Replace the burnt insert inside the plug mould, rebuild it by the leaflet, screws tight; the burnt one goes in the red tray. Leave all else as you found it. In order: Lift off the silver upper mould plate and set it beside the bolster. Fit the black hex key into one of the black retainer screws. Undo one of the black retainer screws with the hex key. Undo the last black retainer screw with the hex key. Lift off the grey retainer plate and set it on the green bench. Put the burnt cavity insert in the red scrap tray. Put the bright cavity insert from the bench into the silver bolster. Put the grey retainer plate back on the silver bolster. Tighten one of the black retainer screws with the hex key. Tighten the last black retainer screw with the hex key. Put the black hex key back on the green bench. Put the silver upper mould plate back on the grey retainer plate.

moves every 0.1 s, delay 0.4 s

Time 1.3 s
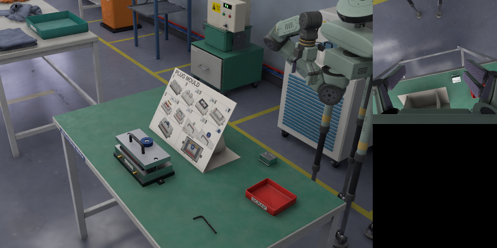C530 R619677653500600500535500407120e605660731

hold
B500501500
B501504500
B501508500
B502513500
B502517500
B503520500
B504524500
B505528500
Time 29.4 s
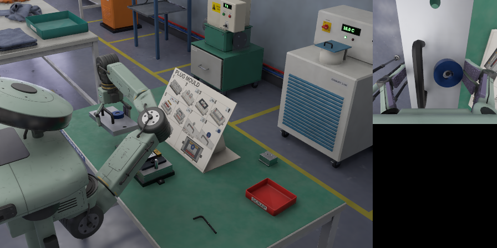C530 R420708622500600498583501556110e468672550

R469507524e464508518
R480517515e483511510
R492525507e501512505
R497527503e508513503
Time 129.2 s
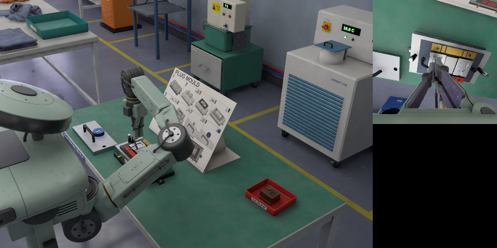C530 R451715603500600500569500427000e491674524

R501512500
hold
R500500500
hold
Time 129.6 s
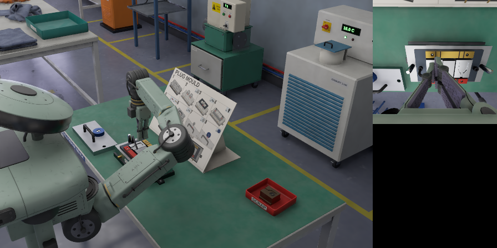C530 R455719603500600500557500418000e492675523

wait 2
R493500492
R484500485
R472499483
R462499489e497503509
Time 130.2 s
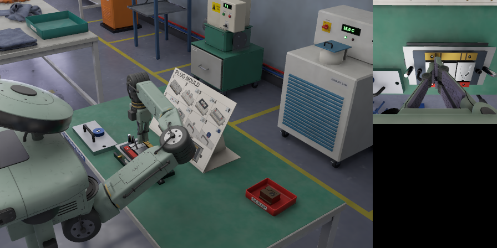C530 R455720603500600500557500418000e493675523

R453500504e489510529
R453501523e479508541
R466501542e470503545
R487500552e470504540
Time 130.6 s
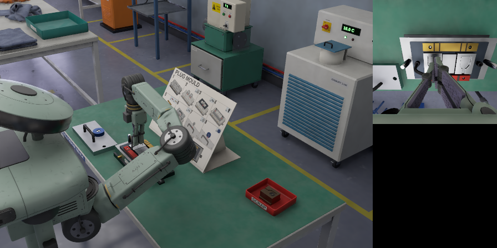C530 R447720598501600500557500418000e492674522

R514500550
R535500541
R551500519
R555500497
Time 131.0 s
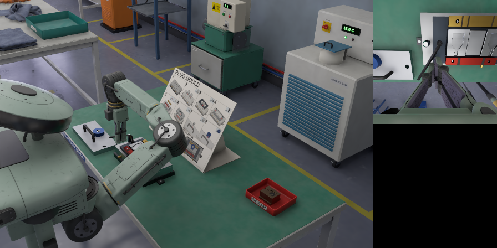C530 R431720609501600499557499418000e482677539

R547500472
R529500455
R504500448
R481499450
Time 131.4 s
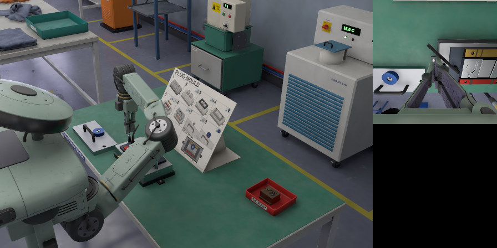C530 R445720622500600499557499418000e482679540

R459500465
R448500487e490494512
R448500513e479497533
R457500533
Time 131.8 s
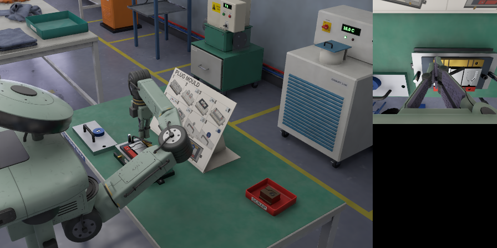C530 R454720604500600501557500418000e493677523

R480500549
R503500554
R528500546
R545500530
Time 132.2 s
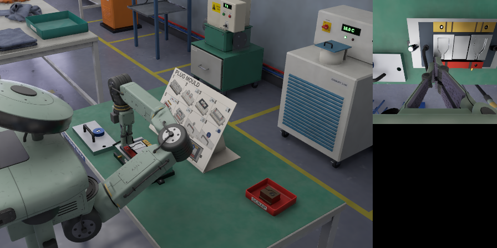C530 R434720602501600500557500418000e486675533

R555500504
R552501481
R536500460
R515500448
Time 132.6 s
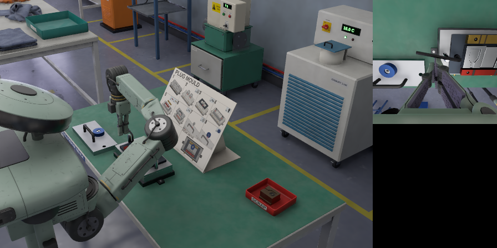C530 R437720621500600499557499418000e479678543

R488499448
R467499459e509495479
R450500480
R446500502
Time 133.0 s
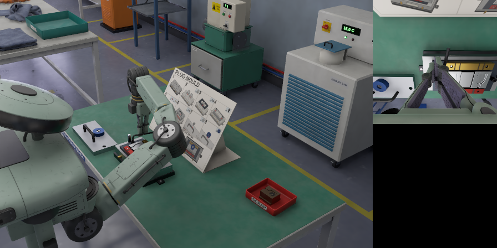C530 R455720612500600500557500418000e491677527

R453500527
R469500545
R495501553
R518501551
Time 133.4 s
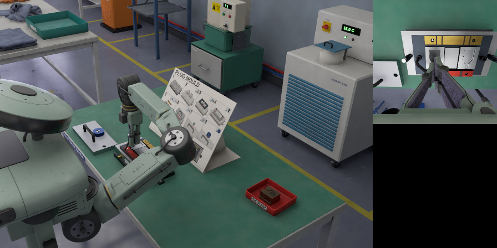C530 R441720598501600501557500418000e490674526

R541500535
R553500515
R553500489
R545500467
